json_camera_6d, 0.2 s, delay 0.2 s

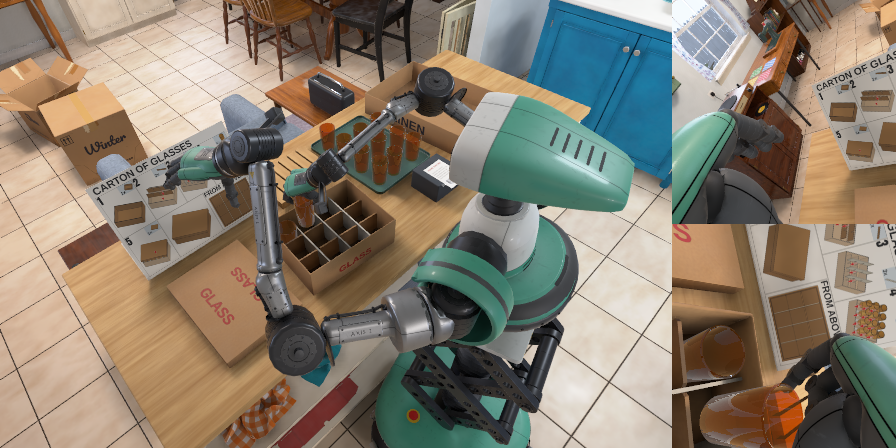R -94 -62 1225, 10 36 93, -99 -6 13, 33, tips 14 13 124, 15 77 125, 6 45 63, -10 43 56, -22 41 51. L -248 -67 840, -20 56 80, 90 42 -7, 96, tips 15 12 123, 21 -106 124, 4 -106 125, -13 -107 122, -28 -104 102. Base. Camera 1029, -5 -66 -75
{"right": {"position": [-0.094, -0.062, 1.225], "rotation": [-0.107, 0.932, -0.347, -0.989, -0.065, 0.131], "gripper": 0.033, "thumb": [0.014, 0.013, 0.124], "index": [0.015, 0.077, 0.125], "middle": [0.006, 0.045, 0.063], "ring": [-0.010, 0.043, 0.056], "little": [-0.022, 0.041, 0.051]}, "left": {"position": [-0.248, -0.067, 0.840], "rotation": [0.383, -0.711, 0.589, 0.902, 0.425, -0.074], "gripper": 0.096, "thumb": [0.015, 0.012, 0.123], "index": [0.021, -0.106, 0.124], "middle": [0.004, -0.106, 0.125], "ring": [-0.013, -0.107, 0.122], "little": [-0.028, -0.104, 0.102]}, "base": [0.000, 0.000, 0.000]}

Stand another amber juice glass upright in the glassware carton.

{"right": {"position": [-0.090, -0.025, 1.268], "rotation": [-0.107, 0.931, -0.348, -0.990, -0.065, 0.129], "gripper": 0.018, "thumb": [0.014, 0.026, 0.123], "index": [0.016, 0.064, 0.123], "middle": [0.006, 0.045, 0.063], "ring": [-0.010, 0.043, 0.056], "little": [-0.021, 0.041, 0.051]}, "left": {"position": [-0.247, -0.067, 0.839], "rotation": [0.383, -0.711, 0.589, 0.902, 0.425, -0.074], "gripper": 0.096, "thumb": [0.015, 0.012, 0.123], "index": [0.021, -0.106, 0.124], "middle": [0.004, -0.106, 0.125], "ring": [-0.013, -0.107, 0.122], "little": [-0.028, -0.104, 0.102]}, "base": [0.000, 0.000, 0.000]}
